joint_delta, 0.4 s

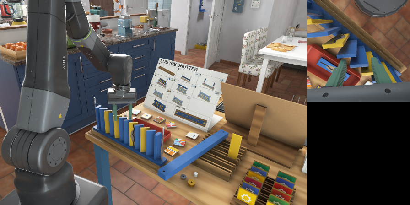R joints -7 28 106 0 45 -24, 447 -14 949, 0 0 -100, -52 85 0, 48. Torso joints 479. Base. Camera -245 -451 1429, 82 35 -45, 41 -91 3

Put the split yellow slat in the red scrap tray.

R547462492500546453500 B500500500
